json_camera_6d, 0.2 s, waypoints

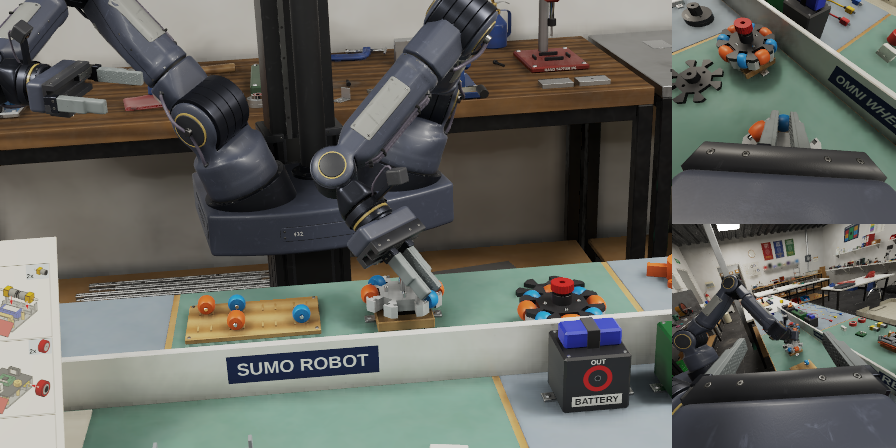R -329 -199 1584, 96 12 -26, -28 46 -84, 110. L 132 92 1533, 60 76 -24, -66 31 -68, 15. Base. Camera 717, -5 -93 -37
{"right": {"position": [-0.329, -0.199, 1.584], "rotation": [-0.018, -0.880, -0.475, -0.284, 0.459, -0.841], "gripper": 0.110}, "left": {"position": [0.132, 0.092, 1.533], "rotation": [0.441, -0.573, -0.691, -0.663, 0.310, -0.681], "gripper": 0.015}, "base": [0.000, 0.000, 0.000]}

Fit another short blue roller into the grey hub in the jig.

{"right": {"position": [-0.329, -0.199, 1.584], "rotation": [-0.017, -0.881, -0.473, -0.285, 0.458, -0.842], "gripper": 0.110}, "left": {"position": [0.132, 0.091, 1.533], "rotation": [0.445, -0.574, -0.687, -0.664, 0.304, -0.683], "gripper": 0.030}, "base": [0.000, 0.000, 0.000]}
